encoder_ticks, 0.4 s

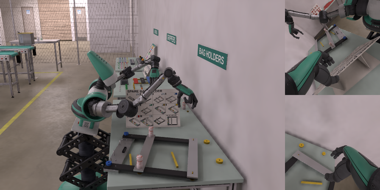R joints 116 46 -38 51 45 -101 4, 632 -494 330, 0 0 -100, 96 -27 0, 62, tips 15 9 125, 23 86 127, 6 84 126, -10 39 70, -21 39 61. L joints 130 34 -81 77 132 -94 -46, 503 72 294, 1 7 -100, 20 98 7, 44, tips 15 -18 125, 21 -76 125, 4 -76 125, -13 -77 121, -28 -78 110. Torso joints 133. Base. Camera 272 -1842 821, 8 95 -30, 100 -8 0
3367,2568,1619,2628,2563,902,2089,62,15,9,125,23,86,127,6,84,126,-10,39,70,-21,39,61,3530,2433,1129,2929,3548,979,1527,44,15,-18,125,21,-76,125,4,-76,125,-13,-77,121,-28,-78,110,133,0,0,2048

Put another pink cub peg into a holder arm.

3367,2567,1619,2628,2563,902,2089,96,15,-11,123,21,105,124,4,107,125,-12,101,123,-29,103,103,3530,2433,1129,2929,3548,979,1527,43,15,-17,125,21,-76,125,3,-76,125,-13,-76,121,-28,-79,110,133,0,0,2048
